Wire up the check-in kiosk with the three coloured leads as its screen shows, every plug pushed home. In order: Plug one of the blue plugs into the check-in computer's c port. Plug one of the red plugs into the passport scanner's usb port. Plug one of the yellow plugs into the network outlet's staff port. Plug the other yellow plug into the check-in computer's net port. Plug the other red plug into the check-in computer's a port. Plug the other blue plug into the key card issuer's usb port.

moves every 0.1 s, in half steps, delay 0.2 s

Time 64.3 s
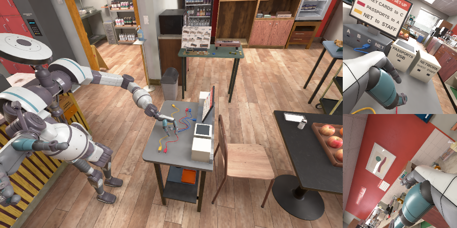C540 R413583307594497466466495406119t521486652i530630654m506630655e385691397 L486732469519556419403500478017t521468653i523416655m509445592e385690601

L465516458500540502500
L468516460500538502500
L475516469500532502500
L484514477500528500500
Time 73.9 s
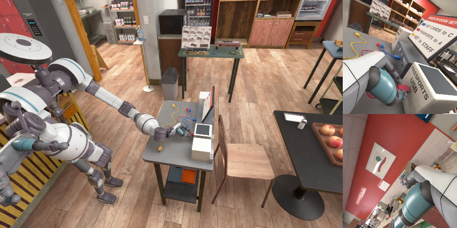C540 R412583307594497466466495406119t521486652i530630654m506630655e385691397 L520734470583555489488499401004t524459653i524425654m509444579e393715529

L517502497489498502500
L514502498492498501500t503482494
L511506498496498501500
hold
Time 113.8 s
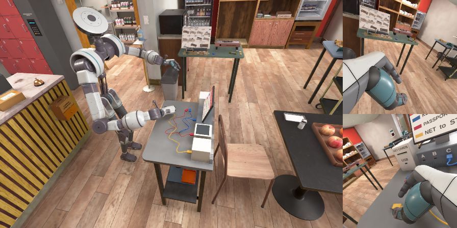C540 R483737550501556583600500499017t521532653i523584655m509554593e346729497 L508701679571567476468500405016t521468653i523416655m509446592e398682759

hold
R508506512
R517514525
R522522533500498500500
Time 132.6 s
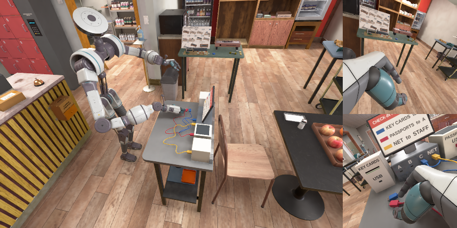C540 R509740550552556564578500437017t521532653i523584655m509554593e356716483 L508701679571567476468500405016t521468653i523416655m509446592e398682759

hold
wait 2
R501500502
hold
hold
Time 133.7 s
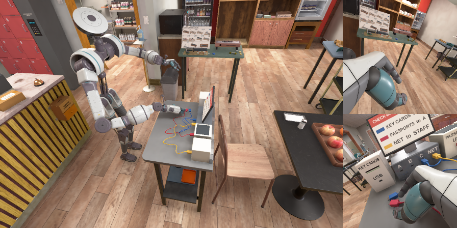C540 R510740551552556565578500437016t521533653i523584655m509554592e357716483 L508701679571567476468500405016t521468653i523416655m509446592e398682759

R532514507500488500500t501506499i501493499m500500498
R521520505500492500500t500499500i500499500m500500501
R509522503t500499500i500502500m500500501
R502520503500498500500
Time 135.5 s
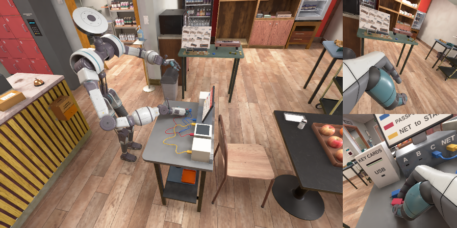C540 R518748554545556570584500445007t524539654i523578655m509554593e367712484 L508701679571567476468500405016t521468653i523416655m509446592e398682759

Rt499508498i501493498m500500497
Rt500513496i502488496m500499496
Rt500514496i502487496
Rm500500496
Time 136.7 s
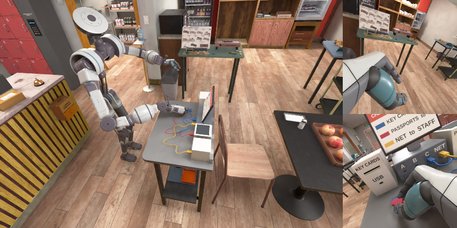C540 R519741552558556560572501430004t522541653i524577655m509554582e363723495 L508701679571567476468500405016t521468653i523416655m509446592e398682759

R504482492500538500500t502512497i502489497m500502499
R506484491502538499500t502513496i502487496
R506486491502540499500m500501499e515532579
R506488491500540500500
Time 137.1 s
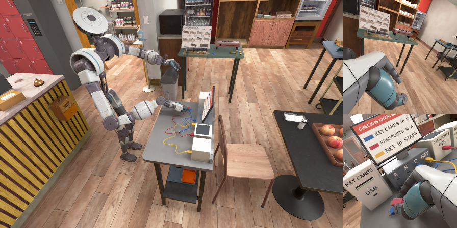C540 R520737549570555545553501416004t522542653i524577655m509555579e363729506 L508701679571567476468500405016t521468653i523416655m509446592e398682759

R506490491500538500500
R507492493500538500500e531514571
R509492492501540502500e540500552
R512492492501540502500e549488532
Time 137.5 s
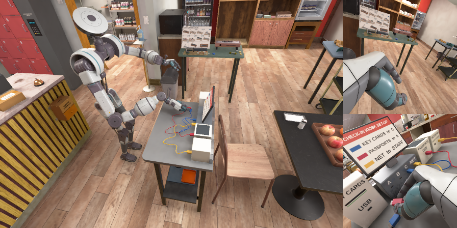C540 R521735546580555525529502404004t522542653i524577654m509556578e366735522 L508701679571567476468500405016t521468653i523416655m509446592e398682759

R512492492500538500500e555480521
R510498490500538500500e556480518
R512498489500536500500e553482532
R513496494501532502500e546486543
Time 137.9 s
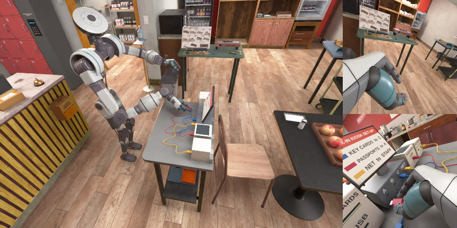C540 R523733543584555503501503400004t522542653i524577654m509556578e375734530 L508701679571567476468500405016t521468653i523416655m509446592e398682759

R511500495501528502500e540488545
R513506494500520500500e531490532
R513510494500514500500t502510497i501489497
R508506494t502508498i501491498
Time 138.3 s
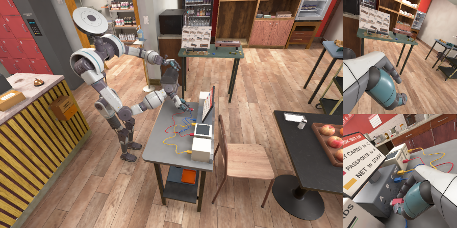C540 R525733541582555484478504403004t522542653i524577654m509556578e385731537 L508701679571567476468500405016t521468653i523416655m509446592e398682759

Rt502504499i501495499
hold
Rm500500501
R503500501
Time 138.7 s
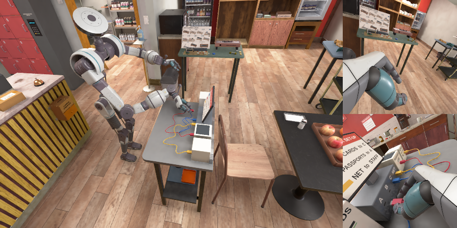C540 R527734539581555479472504404005t523542653i523577655m509556578e388730540 L508701679571567476468500405016t521468653i523416655m509446592e398682759

R512500499
R521498498503502501500
R522500497
R519502497
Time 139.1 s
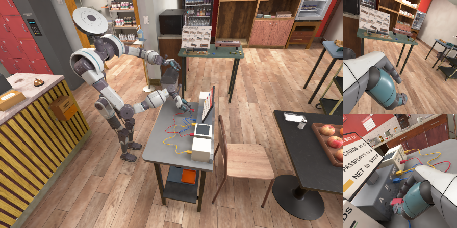C540 R528734539581555479472504404005t524541653i524577655m509556579e388729540 L508701679571567476468500405016t521468653i523416655m509446592e398682759

R515506494
R512504492
R507508493
R505508494
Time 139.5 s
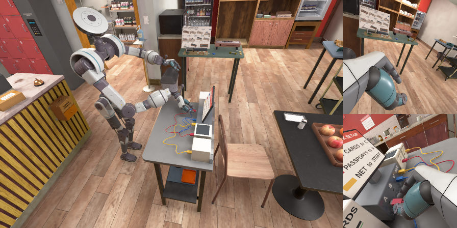C540 R532735539580555478471505404005t524541653i524577655m509556579e392727542 L508701679571567476468500405016t521468653i523416655m509446592e398682759

R508504497
R506500498
hold
hold
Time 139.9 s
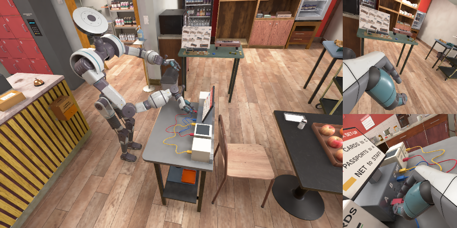C540 R534736537581555479471505404005t524541653i524577655m509556579e393727542 L508701679571567476468500405016t521468653i523416655m509446592e398682759

R504502499502502499500t501506499i501493498
R507502500503502498500t501507498i501492497
R507500500504502499500t501508498i501491497
R507500500504502499500i501492498
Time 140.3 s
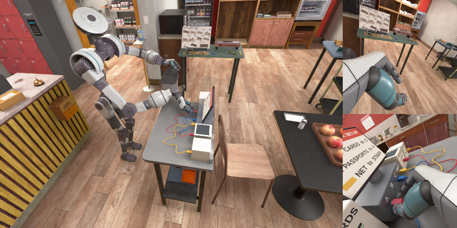C540 R534736537581555478471506405005t524541653i524577655m509556579e393727542 L508701679571567476468500405016t521468653i523416655m509446592e398682759

R506500498504502499500m500500499
R506500498504502499500
Ri501491498
Rt502510497i502489497
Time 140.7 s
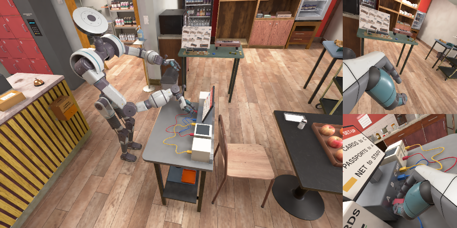C540 R535736537581555479469509405005t524541653i524577655m509556579e394726543 L508701679571567476468500405016t521468653i523416655m509446592e398682759

Rt502512496i502487496
Rt502515496i502485495
Rt503517495i503483494
R502502499496496501500t503518494i503482494
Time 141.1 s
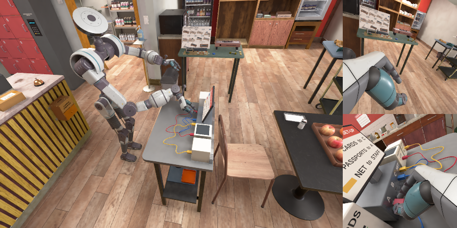C540 R536736537581555479469510406004t523541653i524576654m509556578e395726544 L508701679571567476468500405016t521468653i523416655m509446592e398682759

R501502497493492500500e494500477
R501500494491490501500
R502498496491492501500t502515495i502485495
R503502498492494503500t503517495i503483495
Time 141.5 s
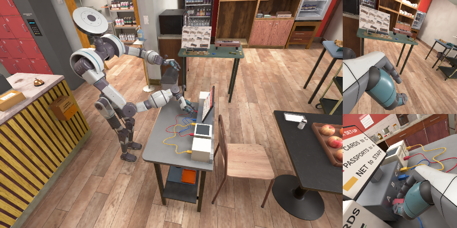C540 R536736537581555480472506404004t524542653i524576654m509556578e394726542 L508701679571567476468500405016t521468653i523416655m509446592e398682759

R505502497t503518494i503482494
R508500497500498500500
R509500496503500498500
hold
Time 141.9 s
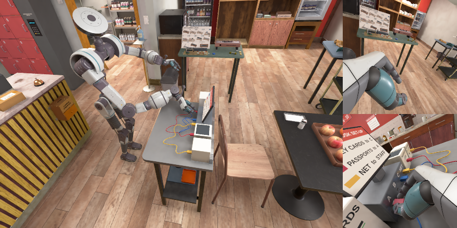C540 R536736536581555481475502403004t524542653i524576654m509556578e393726539 L508701679571567476468500405016t521468653i523416655m509446592e398682759

hold
R506502498
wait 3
R509502499
R512500499
R512500499
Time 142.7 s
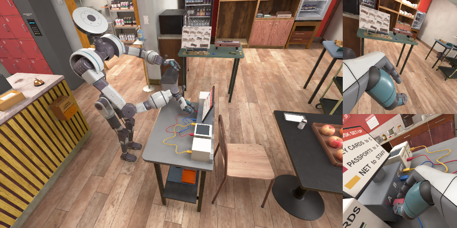C540 R536736536581555481475503403004t523542653i524576654m509556578e393726539 L508701679571567476468500405016t521468653i523416655m509446592e398682759

R509502499
R509504496
R511504495
R513502494
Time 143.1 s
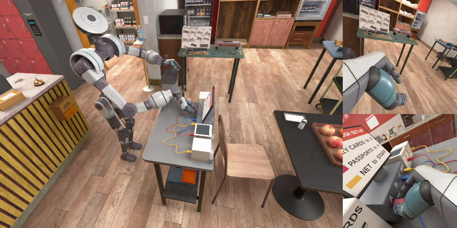C540 R537736536581555481475503403004t523542653i524576654m509556578e394725540 L508701679571567476468500405016t521468653i523416655m509446592e398682759

R512502497
hold
hold
hold
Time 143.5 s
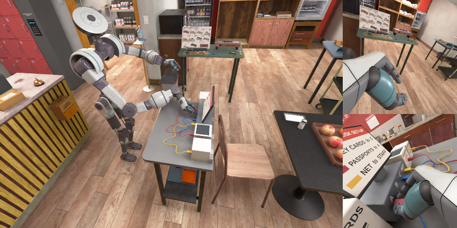C540 R538736536581555481475504403004t522542653i524576654m509556578e395725540 L507701679571567476468500405016t521468653i523416655m509446592e398682759

R504502499t502509498i501491497
R502500499t500499500i500499500
Ri500501500
R502496499
R496482501t501500500i500501500
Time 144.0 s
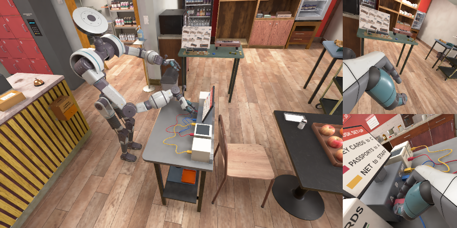C540 R538736536582555481475504403006t522541653i523577655m509556578e394725540 L508701679571567476468500405016t521468653i523416655m509446592e398682759

R489470502500498500500t500499500
R482470505500488500500t500495500i499504500m500500502
R476478507500478500500t499493500i499505500m500499506e466514458
R471486510498470501500t499494500i499505500m500499505e453516442
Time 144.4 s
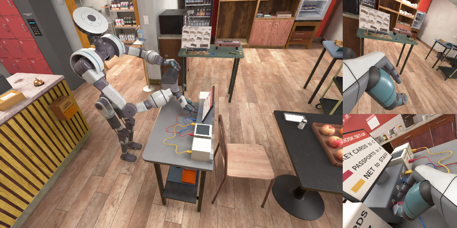C540 R537731536582555483477504403007t522540653i523578655m509556578e394725539 L508701679571567476468500405016t521468653i523416655m509446592e398682759

R469494511497464499500m500499508e450508423
R470502513499462498500t500498500m500501505e447504418
R473506514500460500500m499502505
R474508515500460500500m500500503
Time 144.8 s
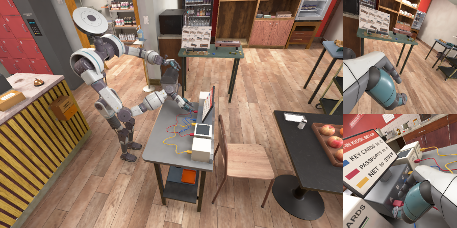C540 R531729539584555500499502400016t521533653i523584655m509555586e386728528 L508701679571567476468500405016t521468653i523416655m509446592e398682759

R474510515499460498500m500500503
R474514515497460499500m500500502e453488428
R477514513498460501500m500500502e459480426
R479514512500460500500e463476428
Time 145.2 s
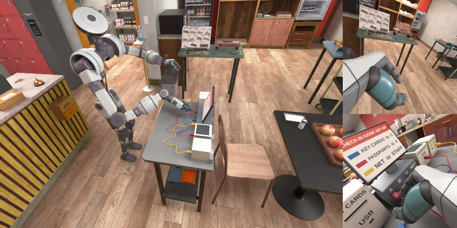C540 R525731544580555523527501404017t522532653i523584655m509555590e375728514 L508701679571567476468500405016t521468653i523416655m509446592e398682759

R480520513500460500500e467474430
R480522513500460500500m500499501e473468431
R483520511500462500500e481462433
R488520508500466500500
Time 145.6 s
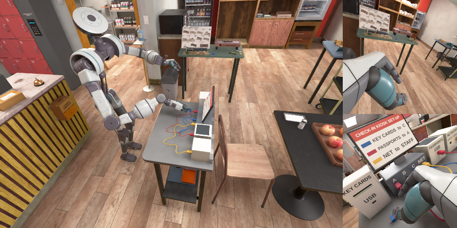C540 R520735548571556544552500415017t522532653i523584655m509555592e367724499 L508701679571567476468500405016t521468653i523416655m509446592e398682759

R492524506500470500500
R495518503500474500500
R497514499500480500500
R501508497
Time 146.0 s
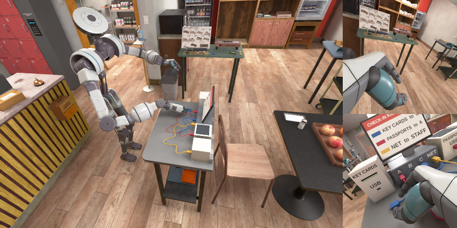C540 R517739551559556558571500429016t522532653i523584655m509554592e364717488 L508701679571567476468500405016t521468653i523416655m509446592e398682759

hold
hold
hold
R512500507497502502500
R525498515495506506500
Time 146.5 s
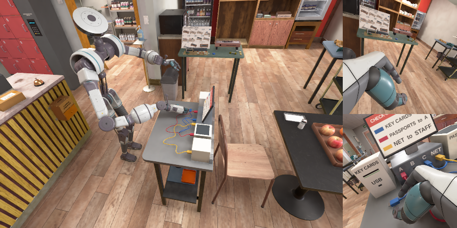C540 R517740551555556562575500434016t522532653i523584655m509554592e365713484 L508701679571567476468500405016t521468653i523416655m509446592e398682759

R536498521492514510500
R539500522487520513500e555508545
R532502522486522515500
R524502518486520515500
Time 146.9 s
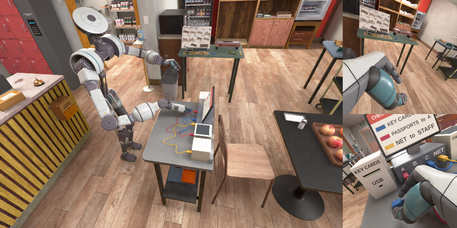C540 R521740553555560558572501430016t522532653i523584655m509554592e370714488 L508701679571567476468500405016t521468653i523416655m509446592e398682759

R516514513489514512500
R513520508
R507522503497504502500
R500518500
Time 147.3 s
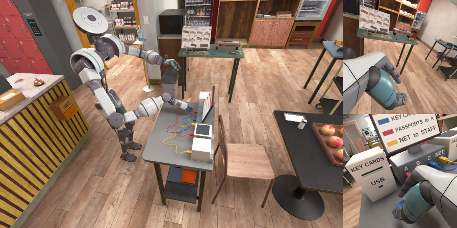C540 R527742556556570544562500421016t522532653i523584655m509554592e380716497 L508701679571567476468500405016t521468653i523416655m509446592e398682759

R491508501
R481502503
R475500505
R471500507e480504489
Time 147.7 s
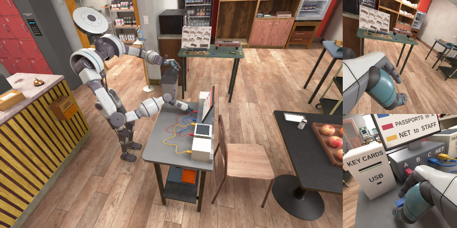C540 R527746556556571542561500420016t522532653i523584655m509554592e380717499 L508701679571567476468500405016t521468653i523416655m509446592e398682759

R471502507e482502488
R473500506
R475500505
R478498503
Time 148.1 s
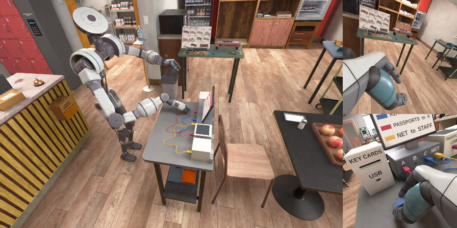C540 R521745558556571542560500420016t522532653i523584655m509554592e376718498 L508701679571567476468500405016t521468653i523416655m509446592e398682759

R486488497502496499500
R493476490502492499500
R497478485505482497500
R499488484507472496500
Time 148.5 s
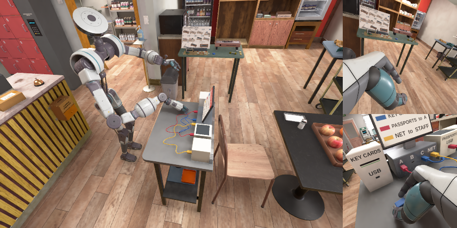C540 R517745558556571543561500421016t522532653i523584655m509554592e373719496 L508701679571567476468500405016t521468653i523416655m509446592e398682759

R498496482509466496500e488452436
R498496482509464496500e491444434
R497496481508464494500e496442437
R495500482508466494500e500436440
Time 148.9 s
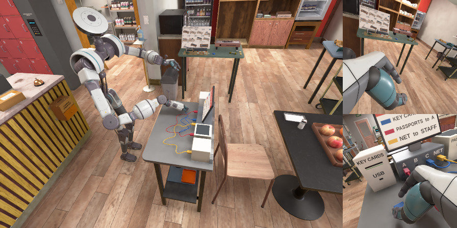C540 R516741556549568555574501433016t522532653i523584655m509554592e371712486 L508701679571567476468500405016t521468653i523416655m509446592e398682759

R495498482509466496500e510424440
R497496481509466496500e521412442
R495500479509470496500e527408448
R495502482507474496500e535402455
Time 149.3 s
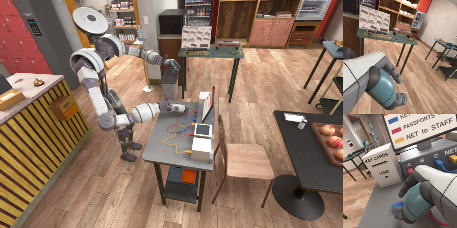C540 R515740553536563569588501453016t522532653i523584655m509554592e371699474 L508701679571567476468500405016t521468653i523416655m509446592e398682759

R494500485505478497500e542396462
R494500485504484499500e541402472
R499502481503490501500e520452487
R499500484502490499500e486526505
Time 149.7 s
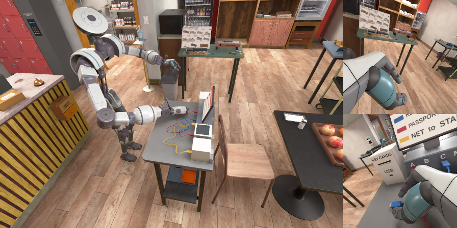C540 R513740551523558578596500471016t522532653i523584655m509554592e378680465 L508701679571567476468500405016t521468653i523416655m509446592e398682759

R493502490502492499500e473552511
hold
hold
hold
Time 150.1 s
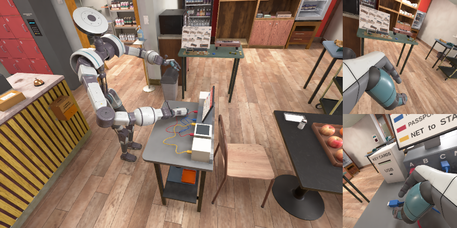C540 R512741547518556581598501478016t522532653i523584655m509554592e377680464 L508701679570567476468500405016t521468653i523416655m509446592e398682759

hold
hold
hold
hold
